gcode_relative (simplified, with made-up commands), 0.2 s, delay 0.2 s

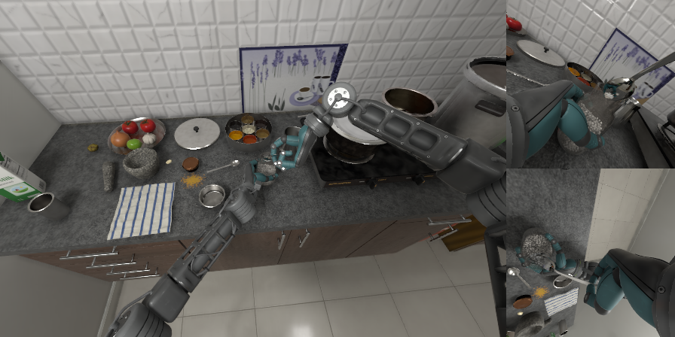R 570 -186 229, 41 83 -37, -70 2 -71, 0, tips 18 39 107, 19 52 108, 7 46 62, -10 43 55. L 651 -224 60, 25 -89 -38, -96 -27 0, 65, tips 16 -7 125, 20 -87 127, 4 -87 125, -13 -88 122. Base. Camera 231 -24 658, 58 -19 -79, -32 -95 0

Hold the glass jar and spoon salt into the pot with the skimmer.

T1 G91 G1 X-1.2 Y-1.0 Z-0.9 A-0.2 B-0.7 C0.5 S0.0
T2 G91 G1 X0.0 Y0.0 Z0.0 A0.0 B0.0 C0.0 S50.2
